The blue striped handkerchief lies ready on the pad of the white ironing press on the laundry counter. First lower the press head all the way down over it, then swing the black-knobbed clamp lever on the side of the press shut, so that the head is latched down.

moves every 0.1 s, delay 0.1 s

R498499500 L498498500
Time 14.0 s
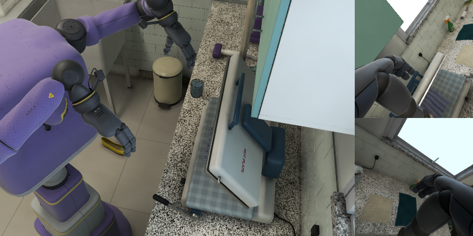C550 R460679384501600500578499438083t517489604i526592607m507592607e385665356 L500690477499600500421499561083t517511604i526408607m507408607e469690550

Lt509494502i500497499m500497499
Lt536472499i500489497m500489497
Lt551446486i500473488m500473488
Lt540427469i500472486m500472486
Lt503424460i500478486m500478486
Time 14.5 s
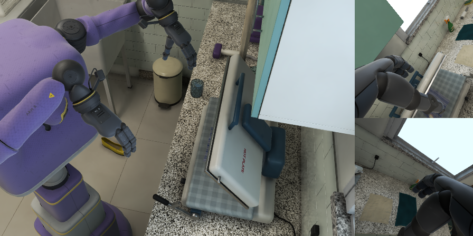C550 R460679384500600500578500438083t517489604i526592607m507592607e385665356 L500689477499600500421499561080t539497606i526401605m507401605e469690550

Lt483447470i500488490m500488490
Lt483476487i500491491m500491491
Lt490493497i500497497m500497497
Lt499500500i500512509m500512509
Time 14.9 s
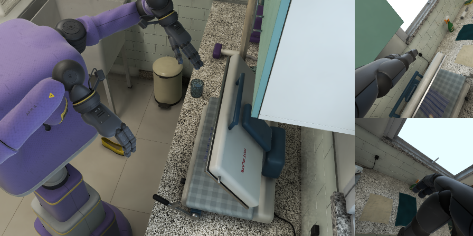C550 R460679384500600500578500438083t517489604i526592607m507592607e385665356 L500689477499600500421499562026t557415565i526373588m507373588e469690550

Lt502502502i500533517m500533517
Lt504504503i500543513m500543513
Lt503504503i500534506m500534506
hold
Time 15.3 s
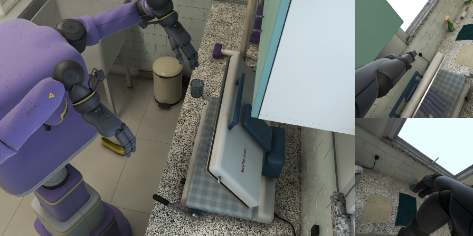C550 R460679384500600500578500438083t517489604i526592607m507592607e385665356 L500689477499600500421499562001t557416566i526400602m507400602e469690550

Lt501501500i500509499m500509499
Lt501501500i500505499m500505499
hold
L499500499500499500500
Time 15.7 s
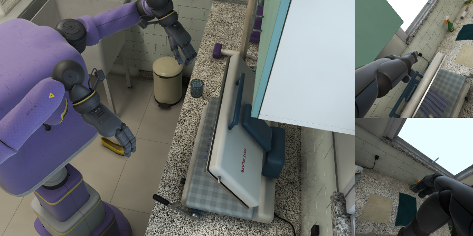C550 R460679384500600500578500438083t517489604i526592607m507592607e385665356 L500689477499600500421499562000t558419568i526420602m507420602e469690550

L506504496498496500500
L519511491496491500500
L531519486495486500500e506507492
R498499499 L540527484494483499500e507507489
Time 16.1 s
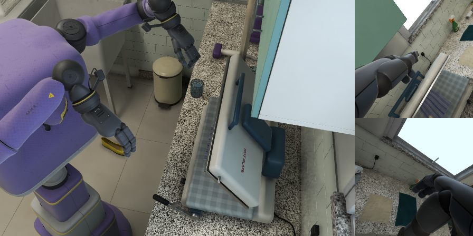C550 R460679384500600500578499438083t517489604i526592607m507592607e385665356 L503691476499600498418500558000t559419568i526421602m507421602e469691549

L546533485494481497500e507510488
L547540487495480495500e507512487
L543542490496482494500e506512488
L537540493497485493500e506512487
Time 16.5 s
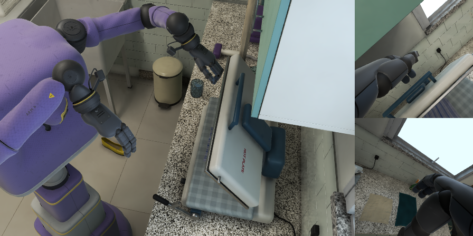C550 R460679384500600500578500438083t517489604i526592607m507592607e385665356 L525707469504599490405507530000t559419568i526421602m507421602e472695544

L528534496499489493500e504512490
L518524497500493494500e503509492
L509513499e502504495
L502504499
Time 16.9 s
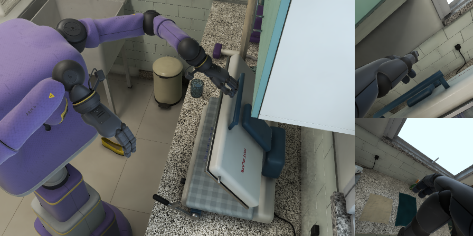C550 R460679384500600500578500438083t517489604i526592607m507592607e385665356 L539722467514598489402516513000t559419568i526421602m507421602e474700541

hold
hold
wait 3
L496496500
hold
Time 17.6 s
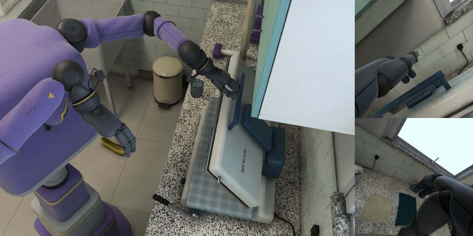C550 R460679384500600500578500438083t517489604i526592607m507592607e385665356 L540724467515598489402517512000t559419568i526421602m507421602e474700540

L497497500
L498498500500499500500
hold
hold
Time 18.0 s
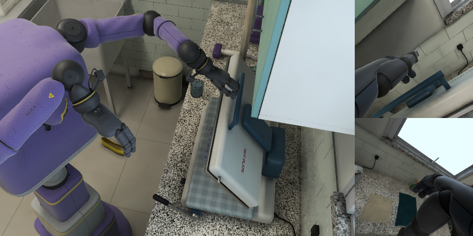C550 R460679384500600500578500438083t517489604i526592607m507592607e385665356 L539723467515598489402517512000t559419568i526421602m507421602e474700540

L507504498
L519511496500500499500
L525521494
L526529493
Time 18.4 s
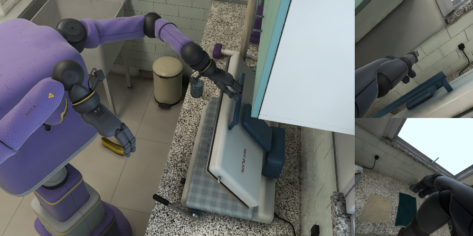C550 R460679384500600500578499438083t517489604i526592607m507592607e385665356 L544726466516598489402517511000t559419568i526421602m507421602e475701538

L519534495
L508536498
L495532501499501499500
L486528503499501498500
